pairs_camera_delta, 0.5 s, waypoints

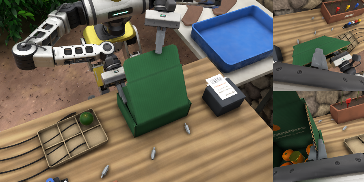R -37 32 907, 38 89 -24, -91 33 -24, 2. L 74 -136 816, -11 97 20, -99 -13 8, 0. Camera 1724, 2 -60 -80

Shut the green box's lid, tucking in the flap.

R: position x=+0 y=+1 z=+1 rotation rx=+0.5 ry=-0.1 rz=+0.2 grip=-2 | L: position x=-18 y=+26 z=+70 rotation rx=+0.0 ry=+0.3 rz=+0.9 grip=+1
